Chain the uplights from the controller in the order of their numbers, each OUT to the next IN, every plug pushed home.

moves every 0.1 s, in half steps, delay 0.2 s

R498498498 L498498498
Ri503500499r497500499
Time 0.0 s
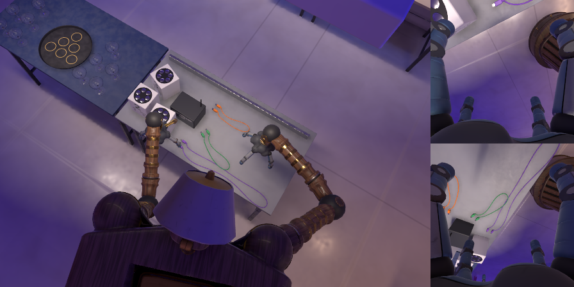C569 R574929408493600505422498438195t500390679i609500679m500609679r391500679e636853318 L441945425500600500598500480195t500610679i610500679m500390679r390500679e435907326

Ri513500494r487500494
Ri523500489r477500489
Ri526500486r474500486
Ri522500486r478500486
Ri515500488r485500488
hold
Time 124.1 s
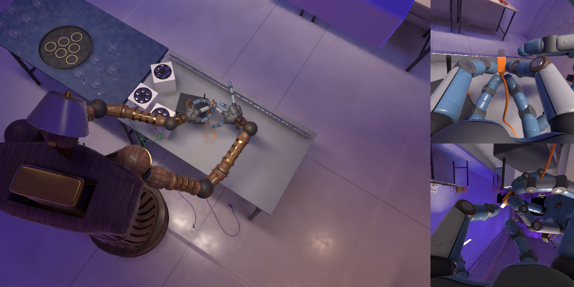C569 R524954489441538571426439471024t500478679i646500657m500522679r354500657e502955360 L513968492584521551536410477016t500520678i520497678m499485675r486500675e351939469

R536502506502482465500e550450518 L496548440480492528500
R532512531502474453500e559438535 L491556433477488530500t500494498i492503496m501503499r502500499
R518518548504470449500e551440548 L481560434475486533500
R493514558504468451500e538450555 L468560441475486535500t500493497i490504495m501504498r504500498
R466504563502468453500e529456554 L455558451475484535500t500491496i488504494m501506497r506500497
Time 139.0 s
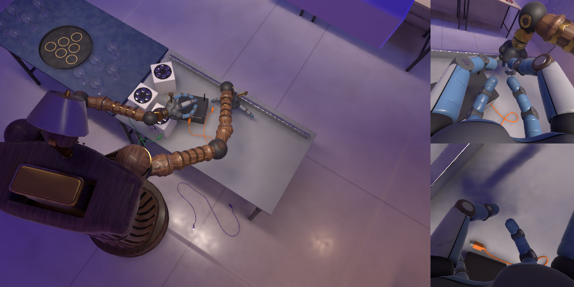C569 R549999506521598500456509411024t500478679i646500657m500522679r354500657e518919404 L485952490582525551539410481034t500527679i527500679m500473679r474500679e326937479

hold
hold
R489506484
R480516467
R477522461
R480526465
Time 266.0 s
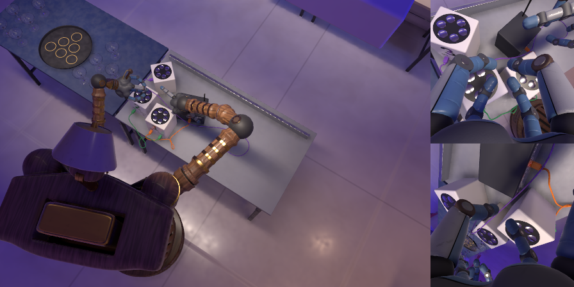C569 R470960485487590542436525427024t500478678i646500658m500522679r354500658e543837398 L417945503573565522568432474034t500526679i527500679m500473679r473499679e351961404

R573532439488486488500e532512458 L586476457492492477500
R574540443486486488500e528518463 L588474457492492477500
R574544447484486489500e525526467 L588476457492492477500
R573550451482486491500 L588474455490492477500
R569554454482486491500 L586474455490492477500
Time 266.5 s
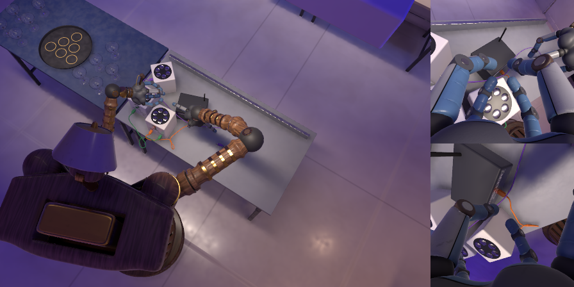C569 R492970469493595530450523416024t500478678i646500658m500522679r354500658e552840385 L443938493583550525555417485034t500526679i527500679m500473679r473499679e357964395

R570556458480486491500e517544483 L584476457492494475500
R570558458478484491500e518556485 L581478460492494477500
R570558458481484493500e511548492 L573480463493494481500
R568558460481486493500e514562486 L556482470493496485500
R562560461481488495500e513570484 L537488478496498488500
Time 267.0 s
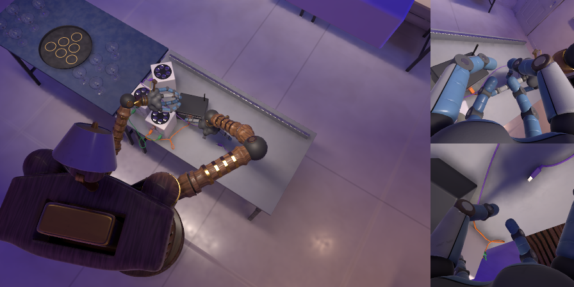C569 R513986457497599512465510407024t500478678i646500658m500522679r354500658e557849380 L467931482590535526538407496034t500526679i527500679m500473679r473499679e362966389

R548560470487490496500e511580482 L518492489499500492500e504502497
R529560481491494495500e504578489
R512554490e497556505
R502540498500498498500e494534511
R498520498e497522505
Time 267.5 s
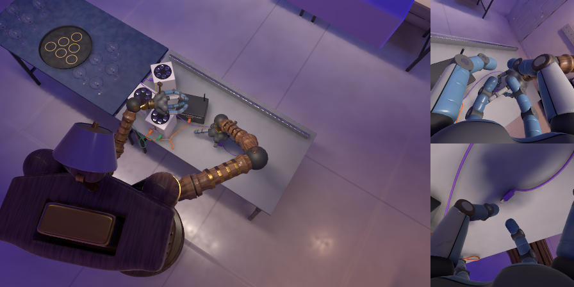C569 R525999451499600500472500404024t500478678i646500658m500522679r354500658e559868376 L473930480591531526532405498034t500526679i527500679m500473679r473499679e362966388

hold
R498498498 L497498496
hold
hold
hold
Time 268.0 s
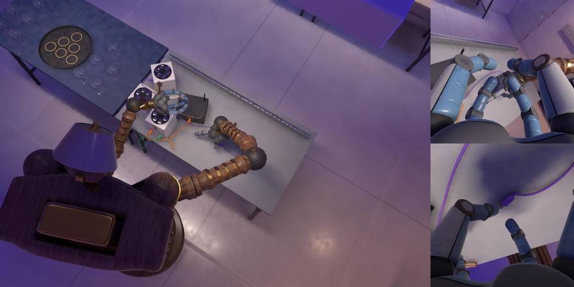C569 R525999451499600500473500404024t500478678i646500658m500522679r354500658e559870376 L473930480591531526532405498034t500526679i527500679m500473679r473499679e362966388

R496498501 L496498499
L494498499
R496496501
hold
hold
hold
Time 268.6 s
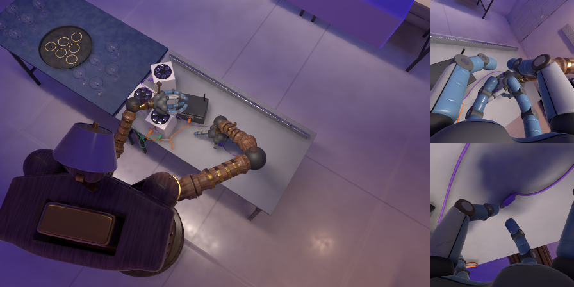C569 R525999451500600500473500404024t500478678i646500658m500522679r354500658e559870377 L472930480591531526532405498034t500526679i527500679m500473679r473499679e362966388

R495514497
R495530497500502498500e496544499
R495534497e496560490
R495530497
R497526496
R496520499 L496498499
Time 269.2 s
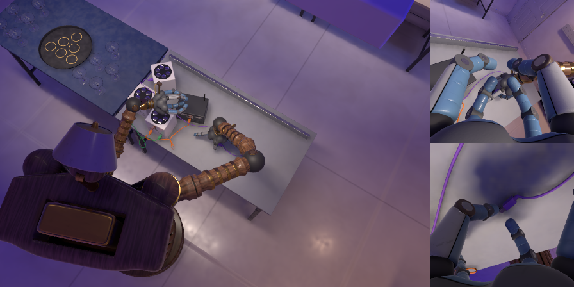C569 R524999451500600500472500404024t500478678i646500658m500522679r354500658e558879375 L472930480591531526532405498034t500526679i527500679m500473679r473499679e362966387

R496518499
R500516498
R500510498
hold
Rt500502499i499500501m500496498
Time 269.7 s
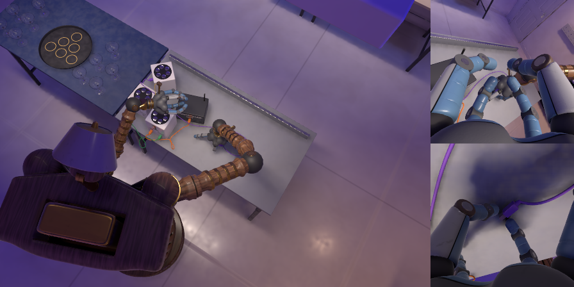C569 R524999451500600500472500404023t500479678i646500658m500522678r354500658e557883376 L472930480591531526532405498034t500526679i527500679m500473679r473499679e362966387

Rt500507497i494500505m500489495r504500503
Rt500512494i493500506m500482490r508500506
Rt500511494i492500506m500484491r508500507
Ri492500506r508500506
Ri492500506m500493496r508500506
Ri492500505r508500506
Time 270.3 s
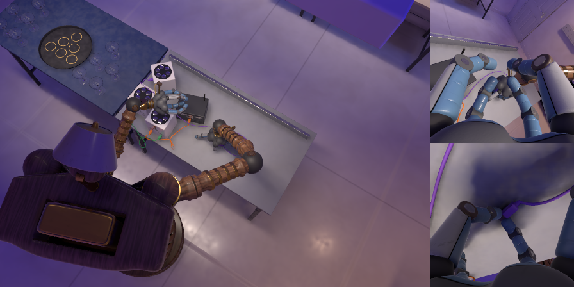C569 R524999451500600500472500404003t500487674i638500664m500510672r361500664e557883376 L472930480591531526532405498034t500526679i527500679m500473679r473499679e362966387

Rt500505498i493500504m500494497r501500501
Rt500502499i499500500m500497499r497500498
Rt500492504i517500488m500511506r490500493
R498496498t500497501i515500490m500503502r486500489
Rt500504498i503500498m500495497r491500493
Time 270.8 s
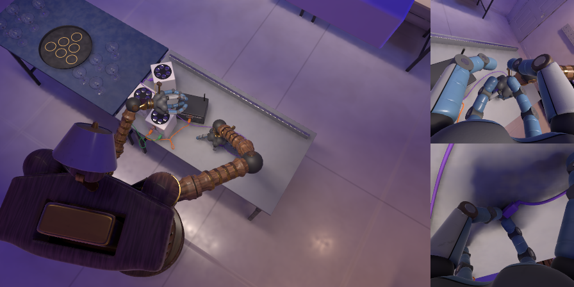C569 R524999451500600500472500404004t500486675i630500669m500510673r370500670e557883376 L472930480591531526532405498034t500526679i527500679m500473679r473499679e362966387

Rt500511494m500485491r499500499
Rt500495503i496500503m500507504r502500501
Rt500495503i507500494m500507504r493500494
Rt500501500i503500497m500499500r493500494
Rt500510495i495500503m500486492r497500497
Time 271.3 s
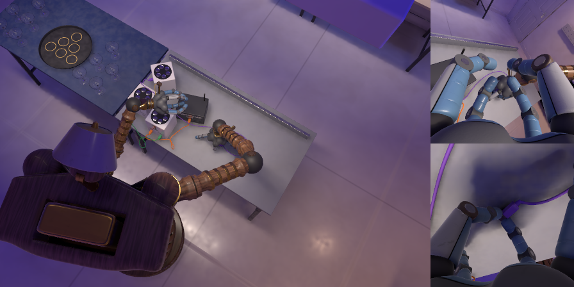C569 R524999451500600500472500404009t500484676i637500665m500513675r366500667e557883376 L472930480591531526532405498034t500526679i527500679m500473679r473499679e362966387

Rt500499502i505500496m500503503r494500494
Rt500492504m500511505r495500496
Rt500490504m500514506
Rt500502499i500500499m500497498r494500494
Rt500510495i495500504m500484492r500500499
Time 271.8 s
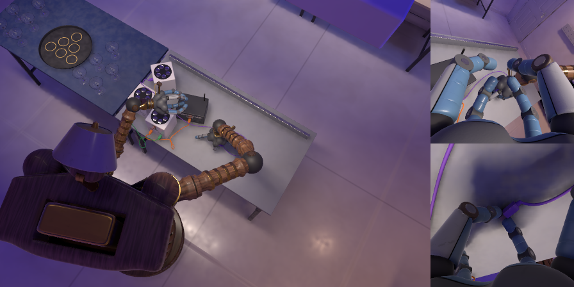C569 R524999451500600500472500404016t500482678i645500658m500518678r360500663e558883376 L472930480591531526532405498034t500526679i527500679m500473679r473499679e362966387

Rt500516492i493500506m500477488r505500504
Ri492500506r507500505
Ri492500506m500489493r505500504
Ri492500506r504500502
Ri492500505r501500500
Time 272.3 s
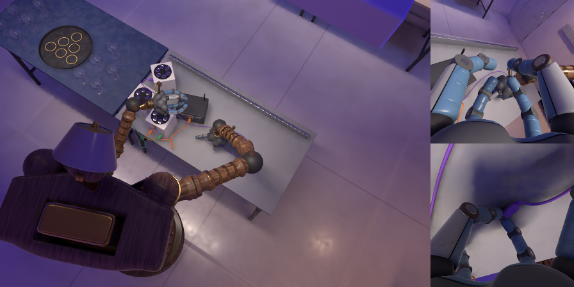C569 R524999451500600500472500404003t500487676i638500664m500510674r368500669e557883376 L472930480591531526532405498034t500526679i527500679m500473679r473499679e362966387

Ri492500505r501500500
Ri492500505r507500504
Ri492500505r508500505
Ri491500505r508500504
R498488498
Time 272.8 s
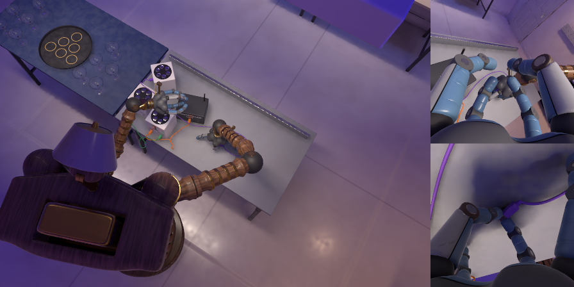C569 R524999451500600500472500404003t500487676i626500672m500510674r373500672e557883376 L472930480591531526532405498034t500526679i527500679m500473679r473499679e362966387

R498468498r503500501
R494450503502504502500i497500501r504500502
R489438510509516505500
R483432521516532511500i497500501r504500502e517476467
R474430529521546519500e518490452
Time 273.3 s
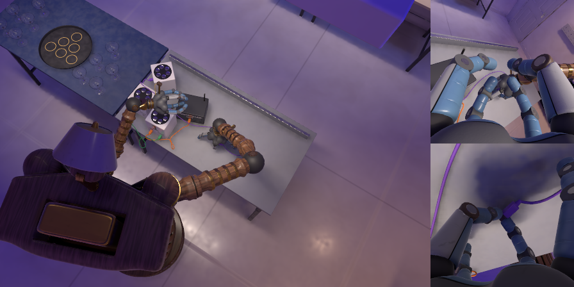C569 R524999452499600502469502405003t500487676i617500676m500510674r382500676e560878372 L472930480591531526532405498034t500526679i527500679m500473679r473499679e362966387

R470428538524554524500e517506444
R466430540523558529500
R467432542523558531500 L498508498
R467432542522558535500 L498524500502502500500
R464434540521556539500 L498546500506506501500
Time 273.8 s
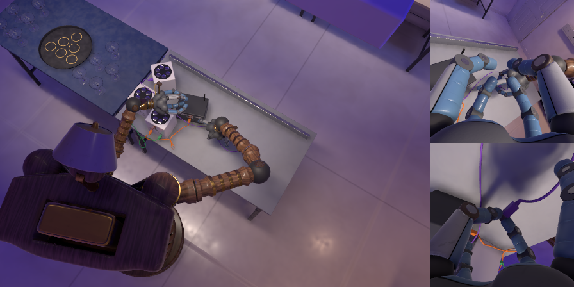C569 R516992462485596525428507431003t500487676i616500677m500510674r384500677e565878357 L472930480592531526532405498034t500526679i527500679m500473679r473499679e362966387

R466434540519554543500 L498564500508508501500
R464434540518552546500e492558455 L504572499508508501500
R467434542514548548500 L512572498506508501500
R467436542513546551500 L522564496504506499500
R468438540513544553500 L532550495
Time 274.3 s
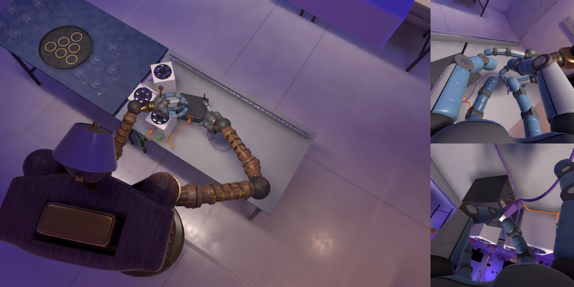C569 R506973474470581551405480476003t500487676i615500677m501510674r384500677e565892343 L474945480593530522533406491034t500526679i527500679m500473679r473499679e359968383

R469444534512536547500 L533536492502500500500
R476456524508526537500 L527526493
R482472515504516524500 L517514495
R491486508504506512500 L508504497
hold
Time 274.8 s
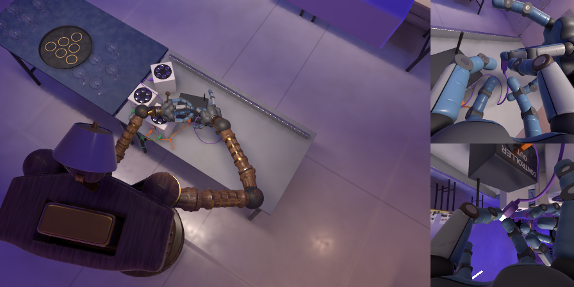C569 R499958484460562568419442505003t500487676i615500677m501510674r384500677e559908337 L482957480593530521532406488034t500526679i527500679m500473679r473499679e360968382

hold
hold
hold
hold
R495500497
hold
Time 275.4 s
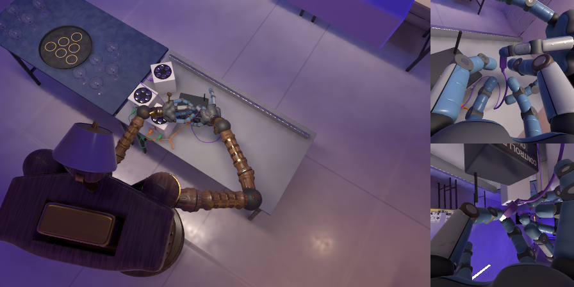C569 R498957485459559569420440505003t500487676i615500677m501510674r384500677e559909337 L483958480593530521532406488034t500526679i527500679m500473679r473499679e360968382

hold
hold
L509506490504504501500
L519514483508508501500
L522516484506510501500
L519516493502508500500
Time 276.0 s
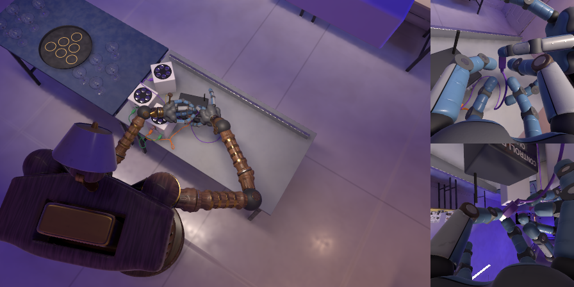C569 R498957485459559569420440505003t500487676i615500677m501510674r384500677e559909337 L485959478594530519533407485034t500526679i527500679m500473679r473499679e361967383

L516516499500508498500
L513512504500506498500
L511510506
L509512505500498500500
L504506499
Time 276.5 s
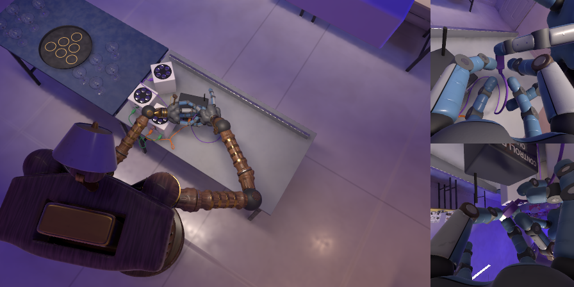C569 R498957485459559569420440505003t500487676i615500677m501510674r384500677e559909337 L490964478595529514531407482034t500526679i527500679m500473679r473500679e363966386

hold
hold
hold
L500500500502498502500t500496500i498500500m500503500r503500500
L500500500505494503500t500498499i498500499m500502499r502500499
L500500498505492503500t500495497i493500497m500507497r507500497
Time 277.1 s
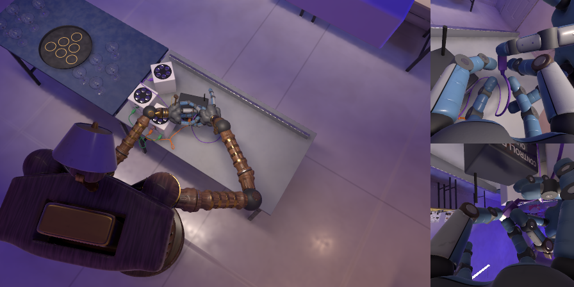C569 R498957485459559569420440504003t500487676i616498677m501510674r384500677e559909337 L491965479595529515531407482034t500526679i527500679m500473679r474500679e363966386

L500500498505490503500t500492496i489500495m500511495r511500495
Lt500491496i487500494m500513494r512500494
Li491500495m500507496r506500497
Lt500493497i489501495m500505498r505500498
Lr504500498
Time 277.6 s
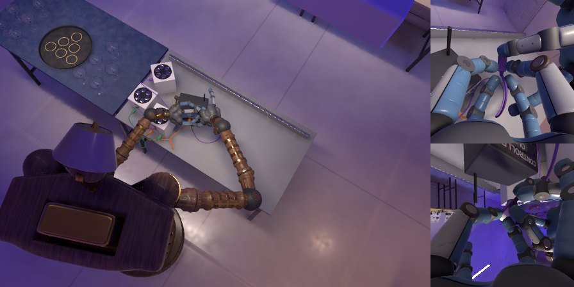C569 R498957485459559569420440505003t500487676i616500677m502510674r384500677e559910337 L492965479593531521535408482016t500521677i522499677m500485674r485500674e363967384

L498500498
Lt500492496i489501495m500504498r504500498
hold
hold
Rt500504498m499494497
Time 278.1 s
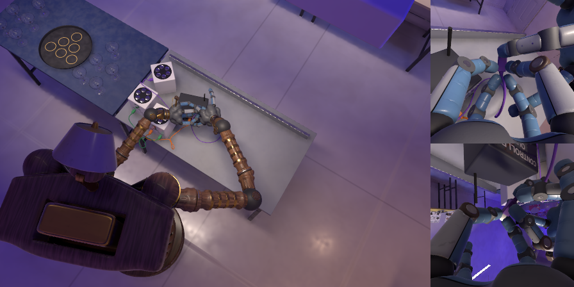C569 R498957485459559569420440505003t500487676i616500677m502510674r384500677e559910337 L492965479593531521535408481015t500520677i522498677m500486674r486500674e363967384

Rt500499500m500499500
Rm500501500
Rt500499499m500502499
Rt500499499m500502499 Lt500496498i493502497m500500501r500500501
Rm500502500
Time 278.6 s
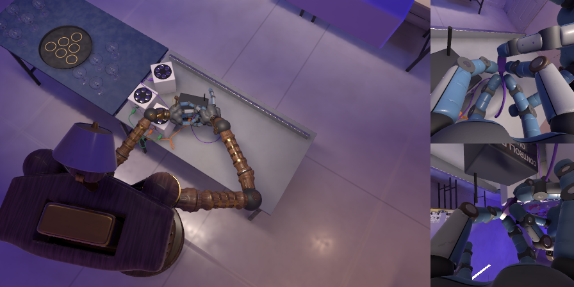C569 R498957485459559569420440505006t500485676i616500677m502511675r384500677e559909337 L492966479593531521535408482014t500520677i521498677m500486674r486500674e363967384

Rt500499500 Lm500501500r501500500
Lt500495498
R499494494
R504486485
R508480476i504500498m500502501r496500498
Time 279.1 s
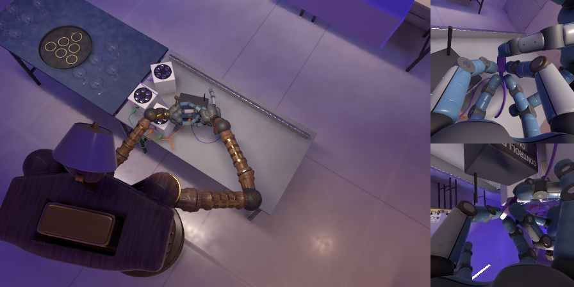C569 R498957485459559569420440505009t500484676i616500677m502513674r384500677e559909336 L492966479593531521535408482015t500520677i522497677m500485675r485499675e363967384

R510478474t500497502i516500492m499505503r483500491e511478480
R510478476t500496502i521500488m498507503r480500488e511478480
R509482478t500496502i519500488m498506503r480500487e506486485
R504486485i515500489m499504502r486500490e503492491
Rt500498501i510500492m500503501r490500492e500498502
